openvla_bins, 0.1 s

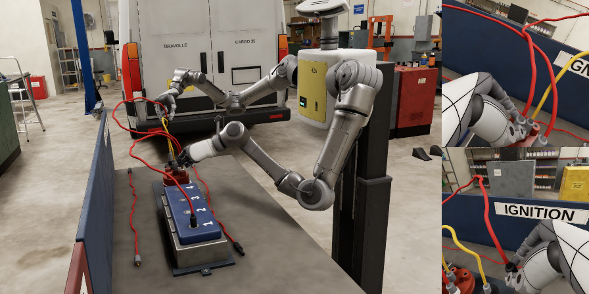R -227 -116 1555, 19 93 -30, -97 12 -23, 4, tips 16 37 134, 17 65 135, 7 48 67, -11 47 60. L -141 48 1374, -55 41 73, 71 -23 67, 4, tips 16 -36 135, 17 -64 135, 7 -49 67, -11 -46 60. Base. Camera 604, -5 -95 -29

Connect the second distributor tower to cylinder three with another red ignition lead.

128 128 128 128 128 128 0 128 128 128 128 128 128 128 128 128 128 128 128 128 130 129 128 128 128 1 128 128 128 128 128 128 128 128 128 128 128 128 128 128 128
